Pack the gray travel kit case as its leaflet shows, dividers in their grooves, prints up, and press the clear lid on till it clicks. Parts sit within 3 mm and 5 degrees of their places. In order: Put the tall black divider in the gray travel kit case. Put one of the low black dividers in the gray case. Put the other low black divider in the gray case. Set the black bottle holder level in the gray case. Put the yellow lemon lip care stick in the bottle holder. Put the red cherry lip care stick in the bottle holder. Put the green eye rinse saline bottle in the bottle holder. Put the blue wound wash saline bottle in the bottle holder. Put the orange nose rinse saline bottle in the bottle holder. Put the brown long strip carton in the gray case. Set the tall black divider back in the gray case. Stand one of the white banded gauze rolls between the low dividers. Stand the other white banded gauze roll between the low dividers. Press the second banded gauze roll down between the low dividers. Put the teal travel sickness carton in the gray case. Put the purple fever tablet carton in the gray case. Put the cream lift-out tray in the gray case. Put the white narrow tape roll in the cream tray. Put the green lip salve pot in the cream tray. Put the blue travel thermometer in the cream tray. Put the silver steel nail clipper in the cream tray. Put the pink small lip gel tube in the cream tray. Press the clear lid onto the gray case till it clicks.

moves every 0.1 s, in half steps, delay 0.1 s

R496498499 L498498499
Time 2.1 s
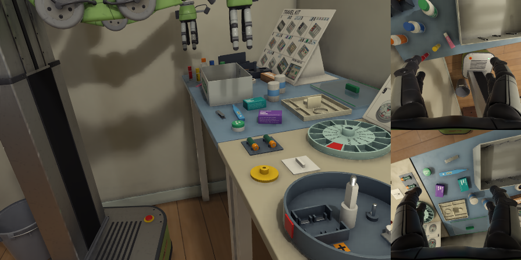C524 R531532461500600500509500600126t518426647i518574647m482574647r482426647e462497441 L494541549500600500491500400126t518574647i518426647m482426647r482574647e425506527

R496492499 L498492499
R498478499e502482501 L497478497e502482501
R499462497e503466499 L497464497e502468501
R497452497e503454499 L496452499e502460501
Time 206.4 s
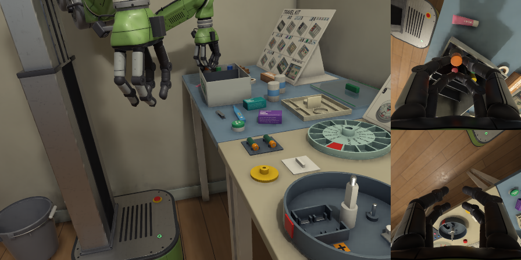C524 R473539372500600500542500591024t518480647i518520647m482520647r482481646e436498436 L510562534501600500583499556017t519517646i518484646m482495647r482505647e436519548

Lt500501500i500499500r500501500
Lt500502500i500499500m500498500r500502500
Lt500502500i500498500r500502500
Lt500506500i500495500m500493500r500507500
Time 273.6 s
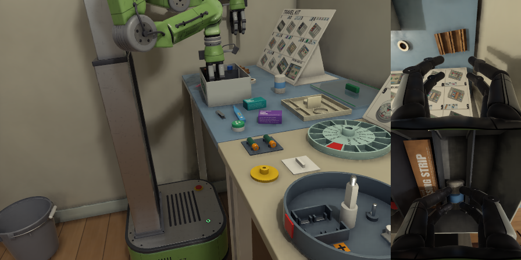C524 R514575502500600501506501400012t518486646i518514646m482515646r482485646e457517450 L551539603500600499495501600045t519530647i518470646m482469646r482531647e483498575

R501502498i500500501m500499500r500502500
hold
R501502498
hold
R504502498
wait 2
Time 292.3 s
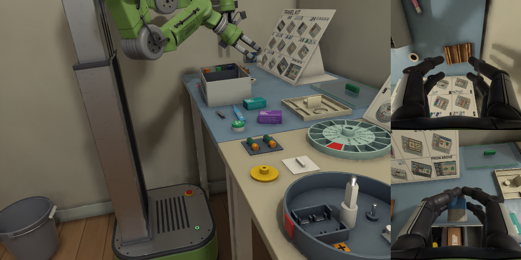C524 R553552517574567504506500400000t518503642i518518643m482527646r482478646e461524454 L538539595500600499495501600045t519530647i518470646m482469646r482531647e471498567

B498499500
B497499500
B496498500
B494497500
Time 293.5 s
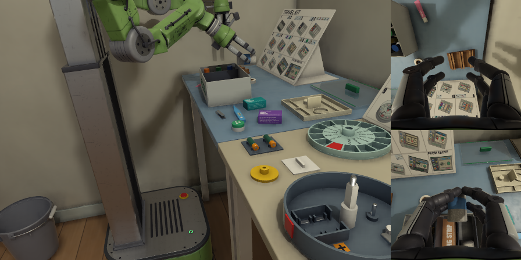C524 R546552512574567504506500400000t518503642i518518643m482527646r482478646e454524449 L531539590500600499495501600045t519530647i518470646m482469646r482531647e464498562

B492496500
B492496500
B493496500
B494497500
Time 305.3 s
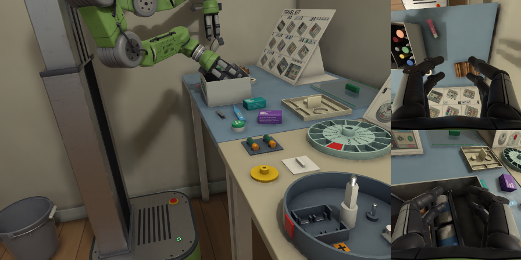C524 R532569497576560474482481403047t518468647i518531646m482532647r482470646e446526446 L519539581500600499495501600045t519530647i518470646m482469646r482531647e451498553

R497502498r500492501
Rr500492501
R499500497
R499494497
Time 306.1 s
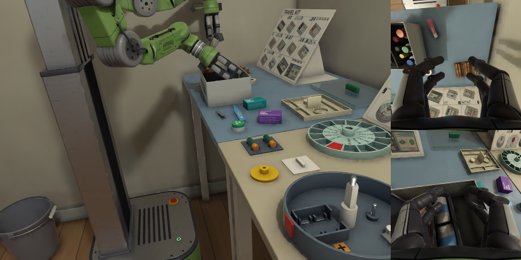C524 R532565497575561474482481403047t518468647i518531646m482532647r482464647e446526446 L519539581500600499495501600045t519530647i518470646m482469646r482531647e451498553

R498452499
R498466499r500502500
R498482499
hold
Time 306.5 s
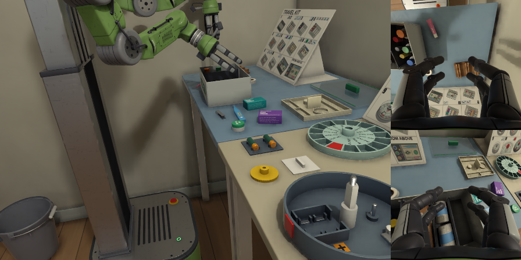C524 R531556497575561474482481403047t518468647i518531646m482532647r482468647e446525446 L519539581500600499495501600045t519530647i518470646m482469646r482531647e451498553

hold
hold
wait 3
R500494504t500505500i500495500m500495500r500505500
R501490513
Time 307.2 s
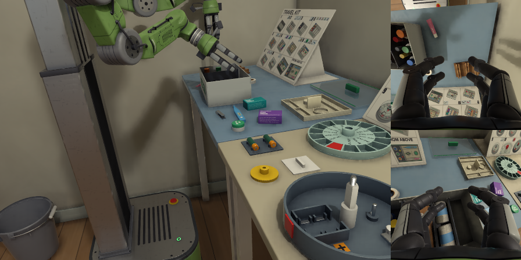C524 R531556497575561474482480404046t518468647i518531646m482531647r482469647e446525446 L519539581500600499495501600045t519530647i518470646m482469646r482531647e451498553

R503488518t500505500i500495500m500495500r500505500
R501490517t500505500i500495500m500494500r500505500
R501494517t500505500i500495500m500495500r500505500
R501498517t500505500i500495500m500494500r500505500
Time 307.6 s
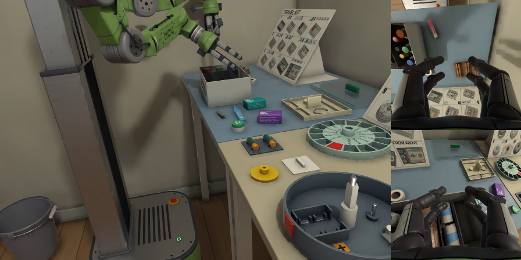C524 R532554501575561474482480404033t518476647i518525646m482525647r482475647e447524450 L519539581500600499495501600045t519530647i518470646m482469646r482531647e451498553

R501508510t500505500i500495500m500494500r500505500
R500516504t500505500i500495500m500494500r500505500
R498520499t500505500i500495500m500494500r500505500
R498520499t500505500i500495500m500494500r500505500
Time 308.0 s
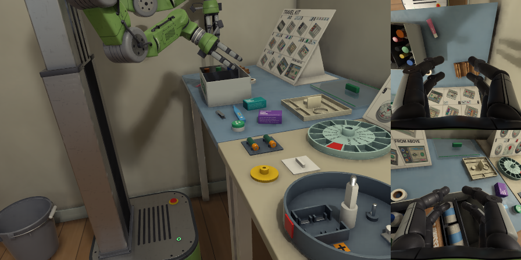C524 R533556503575560474482480404021t518482647i518519646m482518647r482481647e449524452 L519539581500600499495501600045t519530647i518470646m482469646r482531647e451498553

R498520499t500505500i500495500m500494500r500505500
R498520499t500505500i500495500m500494500r500505500
R498520499t500505500i500495500m500494500r500505500
R498518499t500505500i500495500m500494500r500505500
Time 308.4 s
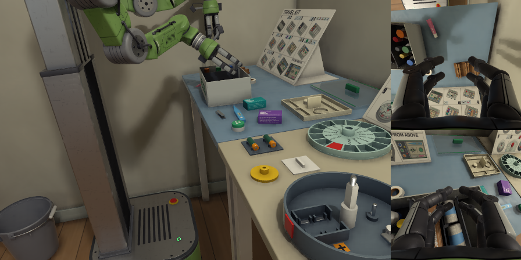C524 R533561503575560474482480404009t518488647i518513647m482511647r482486647e449525452 L519539581500600499495501600045t519530647i518470646m482469646r482531647e451498553

R497520498t500505500i500495500m500494500r500505500
R497520498t500505500i500495500r500505500
R498520499t500504500i500495500r500505500
R498520499t500502499i500497499m500495498r500504499
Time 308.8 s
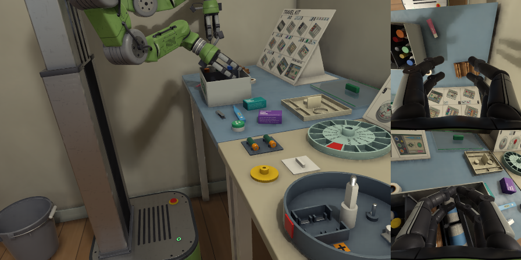C524 R533565503575560474482480404000t518494647i518508647m482506647r482491647e448526451 L519539581500600499495501600045t519530647i518470646m482469646r482531647e451498553

R498520499t500504498i500494497m500493497r500507497
R498518499t500505498i500493497
R498518499
R498516499i500494498
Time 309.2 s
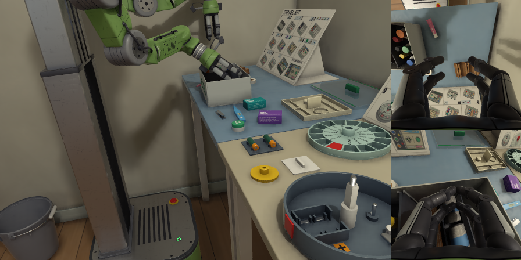C524 R533570503575560474482480404000t518495647i518507647m482505647r482493647e449526452 L519539581500600499495501600045t519530647i518470646m482469646r482531647e451498553

R498508499
R498506496t500503498i500494498r500504498
R497506493m500494497
R497504493
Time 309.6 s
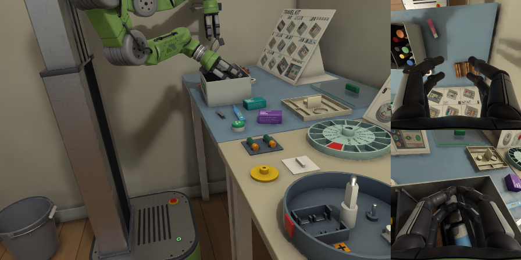C524 R533571503576560474482481403000t518495647i518507647m482506647r482494646e449527452 L519539581500600499495501600045t519530647i518470646m482469646r482531647e451498553

R497504493i500495498
Rm500494497r500503499
hold
hold
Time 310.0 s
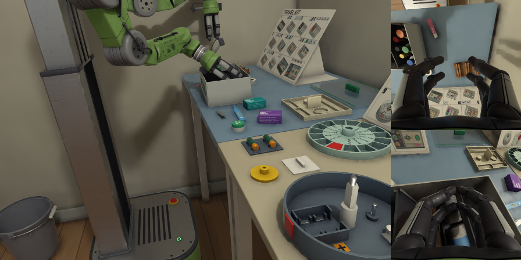C524 R533571503575560474482481403000t518494646i518507647m482506647r482494646e448527451 L519539581500600499495501600045t519530647i518470646m482469646r482531647e451498553

R497504493r500502499
Ri500496498m500495498
hold
Rt500503499
hold
Rt500503498r500502499
Rt500503498
R498502496
R498500496r500502499
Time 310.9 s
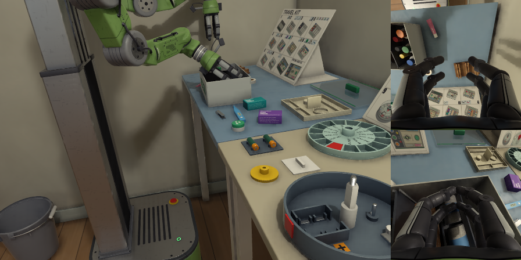C524 R533571502575560474482481404000t518494646i518507647m482506647r482494645e448527451 L519539581500600499495501600045t519530647i518470646m482469646r482531647e451498553

R498498496m500496498
R498494496r500502499
R497488498t500502499m500496498
R498478499
R498468499i500497498
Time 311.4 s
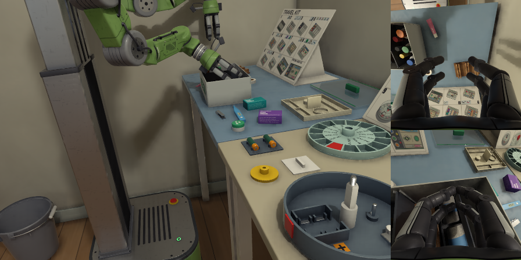C524 R533569502575561474482481404000t518494646i518507647m482505646r482493645e448526451 L519539581500600499495501600045t519530647i518470646m482469646r482531647e451498553

R498452499
R498442499
R498452499
R499466497
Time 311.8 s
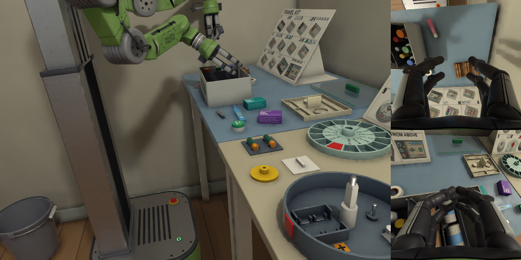C524 R533559502575561474483481403000t518494646i518507646m482505646r482492645e448525451 L519539581500600499495501600045t519530647i518470646m482469646r482531647e451498553

R499482497
hold
hold
hold
hold
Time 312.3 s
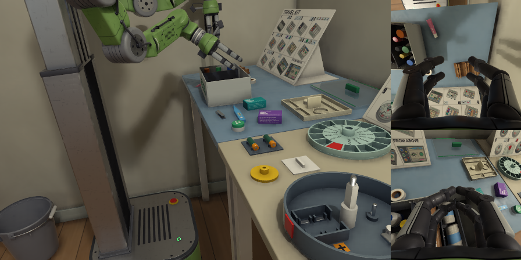C524 R533556502575561474482480404000t518494646i518507646m482505646r482492645e448524451 L519539581500600499495501600045t519530647i518470646m482469646r482531647e451498553

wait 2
R498500499499500513500t500501499i500498499m500499498r500501499
R498502496499500528500t500493500i500506500m500508500r500493500
R500502496499500535500t500484501i500515501m500517501r500484501
R499502497498500537500t500483500i500517501m500519501r500483501
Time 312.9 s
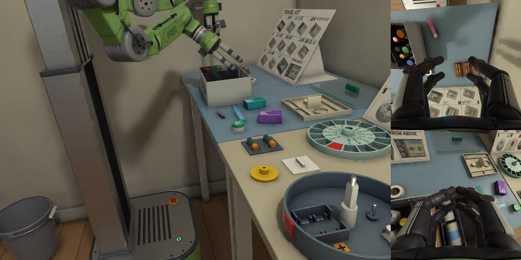C524 R532556501569568473484478404000t518492646i518508646m482507646r482491645e449524453 L519539581500600499495501600045t519530647i518470646m482469646r482531647e451498553

R499502497498500537500t500489500i500512501m500513501r500488501
R499502497498500537500m500506500r500495500
R499502494497500538500m500501500r500499500
R500502496498500537500
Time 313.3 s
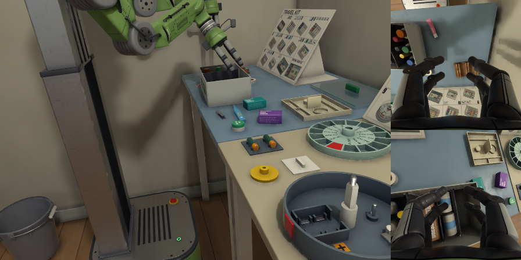C524 R532558501548583472491473404031t518476646i518523647m482524647r482476646e455520459 L519539581500600499495501600045t519530647i518470646m482469646r482531647e451498553

R499504497498502537500r500501500
R499504497498502537500t500501500
R500504496498500537500
R500506496498500537500i500499499m500499499r500501500
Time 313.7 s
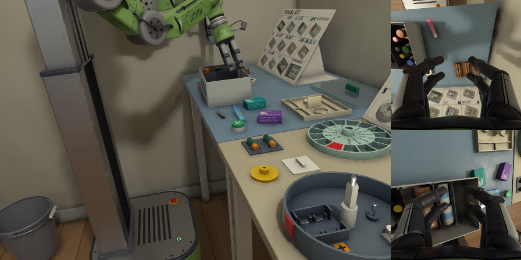C524 R532559500523593470499470405031t518476646i518524647m482524647r482476646e464515465 L519539581500600499495501600045t519530647i518470646m482469646r482531647e451498553

R499512497499500528500i500499500m500499500
R499520497501500517500m500499500
R498530496
R498534496501500503500
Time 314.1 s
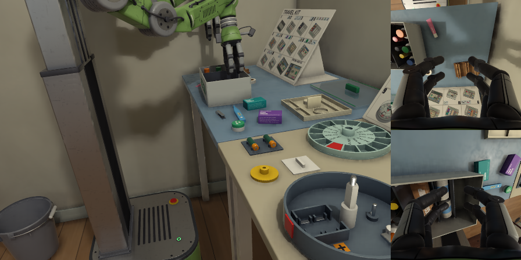C524 R531562500503595469505469405030t518477646i518523647m482524647r482477646e471511469 L519539581500600499495501600045t519530647i518470646m482469646r482531647e451498553

R497534498
R498530499
R500518500
hold
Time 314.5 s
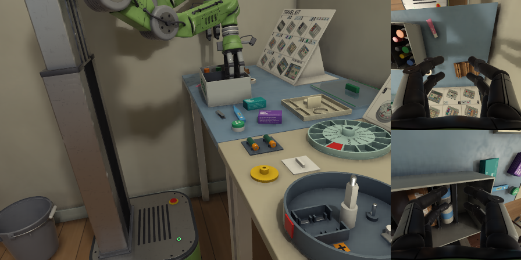C524 R531570500501595469506469405030t518477646i518523647m482523647r482477646e471514469 L519539581500600499495501600045t519530647i518470646m482469646r482531647e451498553

R498498499
hold
hold
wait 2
R499504497
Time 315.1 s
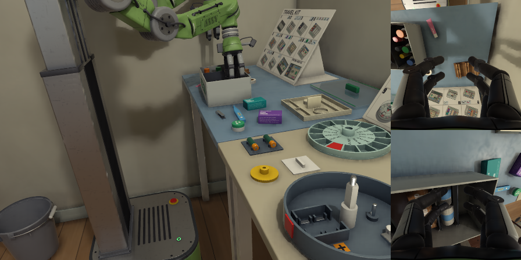C524 R531570500502595469506469405030t518477646i518523647m482523647r482477646e471514469 L519539581500600499495501600045t519530647i518470646m482469646r482531647e451498553

R499508497
R498508499
R498506499
R497504498
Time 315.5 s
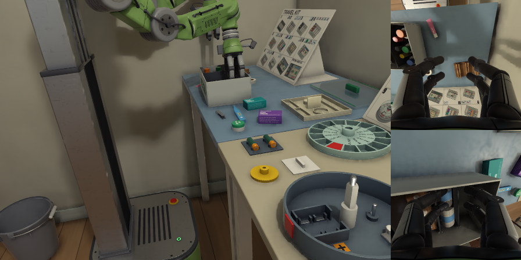C524 R531572500502595469506469405029t518477646i518523647m482523647r482477646e471515469 L519539581500600499495501600045t519530647i518470646m482469646r482531647e451498553

hold
Rt500499501
hold
Rt500498501
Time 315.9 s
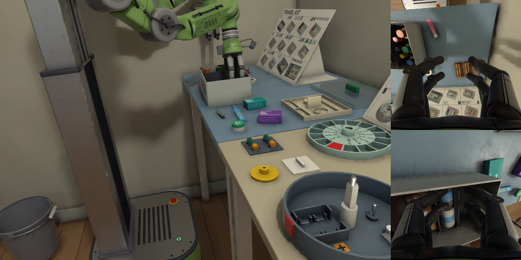C524 R531572500502595470506469405028t519479646i518523647m482523647r482477646e471515469 L519539581500600499495501600045t519530647i518470646m482469646r482531647e451498553

hold
Rt500497501
R499502494
Rt500496502
R498502492
R498502492
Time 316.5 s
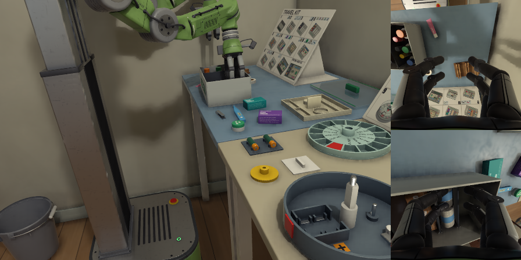C524 R531572500502595470506470405028t518478646i518523647m482523647r482477646e471515469 L519539581500600499495501600045t519530647i518470646m482469646r482531647e451498553

R499504490t500496501
R499504490
R496504491
R498504492t500495501
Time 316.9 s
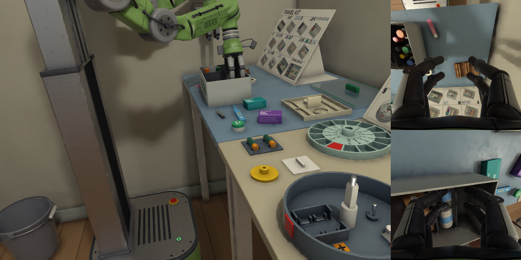C524 R532572498502595470506470405028t518478647i518523647m482523647r482477646e471515468 L519539581500600499495501600045t519530647i518470646m482469646r482531647e451498553

hold
hold
Rt500495501
Rt500495501
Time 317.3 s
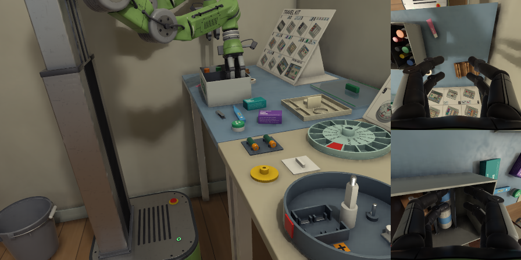C524 R532572498502595470506470405029t518478646i518523647m482523647r482477646e471515468 L519539581500600499495501600045t519530647i518470646m482469646r482531647e451498553

hold
Rt500495501
hold
hold
